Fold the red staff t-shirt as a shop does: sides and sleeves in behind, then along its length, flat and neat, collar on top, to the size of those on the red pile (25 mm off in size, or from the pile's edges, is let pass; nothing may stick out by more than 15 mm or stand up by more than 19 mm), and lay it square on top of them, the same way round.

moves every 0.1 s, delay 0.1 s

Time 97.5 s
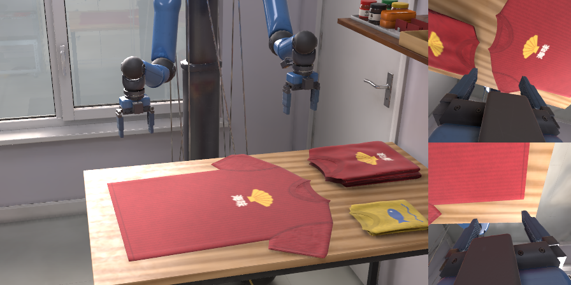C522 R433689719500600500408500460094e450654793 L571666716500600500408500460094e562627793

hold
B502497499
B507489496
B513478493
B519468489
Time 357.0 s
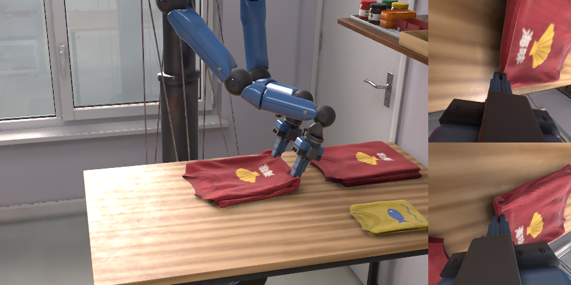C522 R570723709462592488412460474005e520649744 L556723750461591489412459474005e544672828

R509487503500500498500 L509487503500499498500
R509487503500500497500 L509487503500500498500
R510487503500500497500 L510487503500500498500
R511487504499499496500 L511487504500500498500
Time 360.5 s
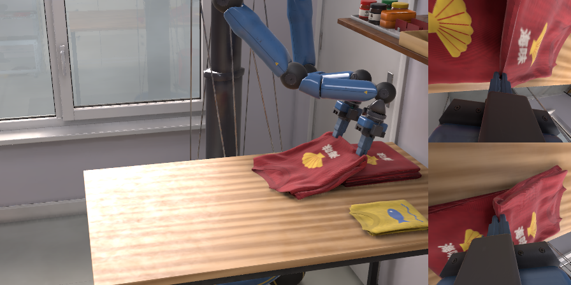C522 R629711726472595487409469474004e570648759 L616710766467594488410465473005e594671840

hold
hold
hold
hold
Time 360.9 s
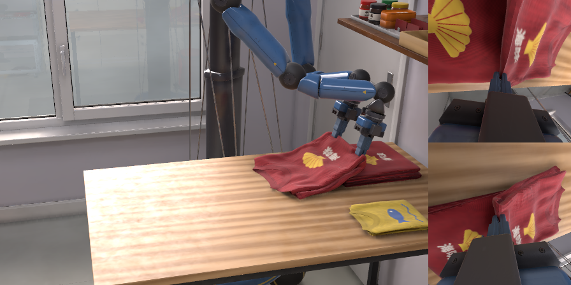C522 R627710725472595488408470474004e569648759 L614710766468594488410466473005e594671840

hold
hold
hold
hold
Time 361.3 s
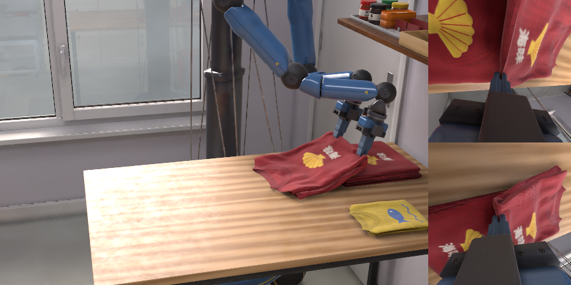C522 R629711726472595487409469474004e570648759 L616710766468594488410466473004e594671840

hold
hold
hold
hold
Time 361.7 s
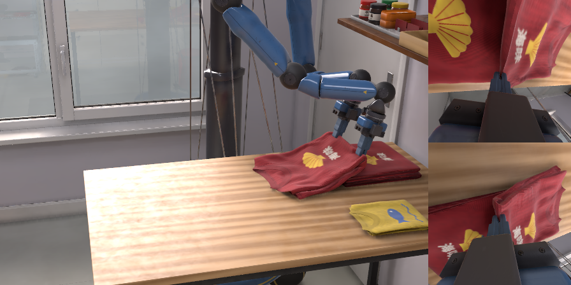C522 R628710725472595487408470474004e569648759 L615710766468594488410466473004e594671840

B503506500
B510518499
B518531499
B523541499
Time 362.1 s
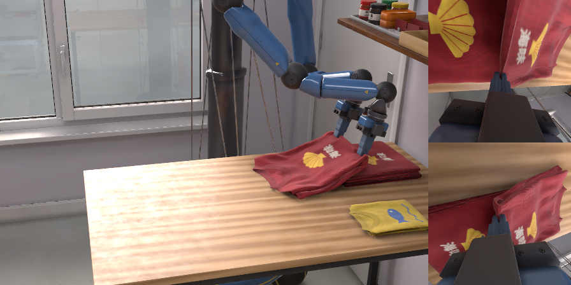C522 R630710726473595488408470474004e573648760 L617710767469594489410467473004e598671842

B525545499
B524544498
B520535499
B512522499
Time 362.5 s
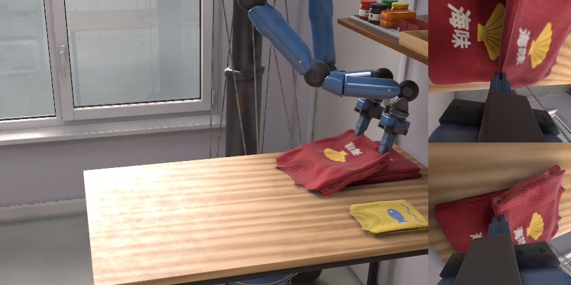C522 R650711732472595487408469474004e593648766 L637711773468594488410466474004e618671848

hold
hold
hold
hold
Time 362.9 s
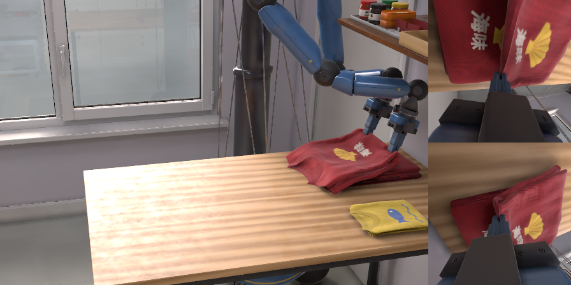C522 R658710734472595487408469474004e599648768 L645710775468594488410466474004e624671849

hold
hold
hold
hold
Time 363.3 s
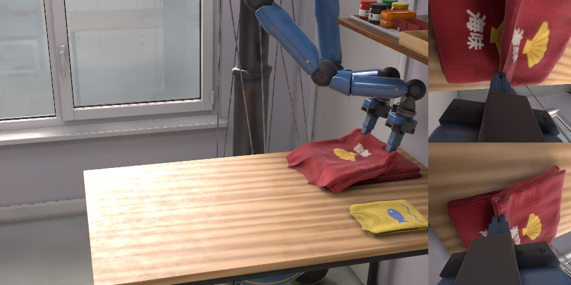C522 R658710734472595488408470474004e599648768 L644710775468594488410466474004e624671849

hold
hold
hold
R502500501 L502500501
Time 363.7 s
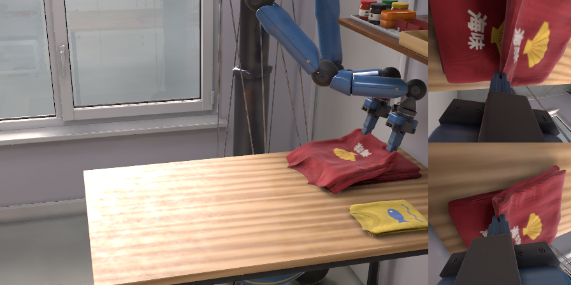C522 R657710734472595488408470474004e599648768 L644710775468594489410466474004e624671849

L503500501
R503500502 L504500502500500499500
R503500502500501499500 L505500503500501498500
R504499502500501498500 L506500503501501498500
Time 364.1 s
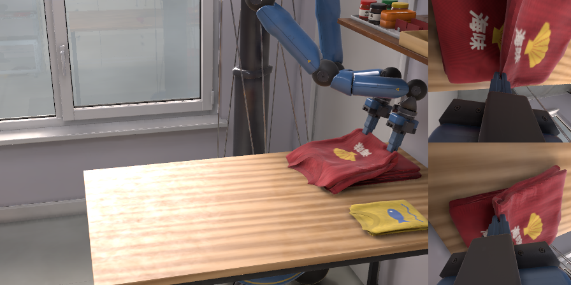C522 R658711734472595488408469474004e600647768 L646710775468594488410466474004e624671849

R506500503501501498500 L508500504501501498500
R507500503501501498500 L510500504500501497500
R508501504 L510501504500501497500
R508502504500500498500 L510502504501501497500
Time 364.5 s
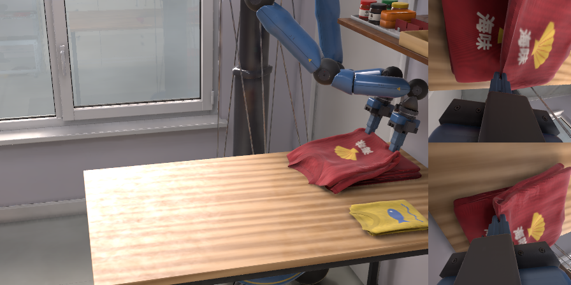C522 R661710735474596489407472476004e601646768 L649711777471595489408470475004e625671849

R508501503500501498500 L510501504501501497500
R508501503501501497500 L509501503501501497500
R509502503501501497500 L509502503501501497500
R508504503501501497500 L510503503501501497500
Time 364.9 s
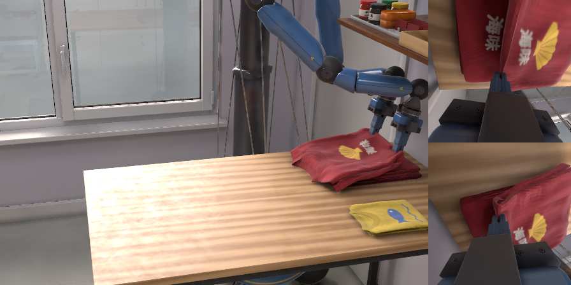C522 R665711737477597490406475476004e603644768 L653711778475596491407474476004e625671849

R509503503501500496500 L510504503501501497500
R509504503501500496500 L509505503501500497500
R509505502501501497500 L509505503500500496500
R509505502501501497500 L509505503500501496500
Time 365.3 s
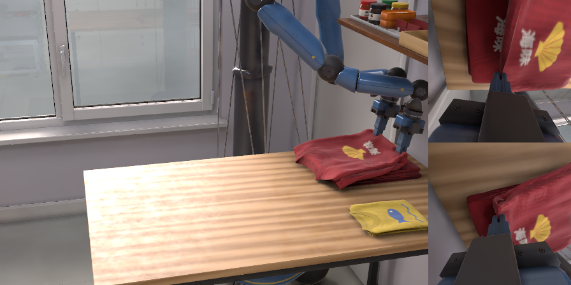C522 R668713738481598491405480477004e604643768 L657713779479597493405478477004e626671849

R508505503500500497500 L508505503501501497500
R508505503500500497500 L508505503501500497500
R507505502501500497500 L507505503
R507505502501500497500 L506505502501500498500
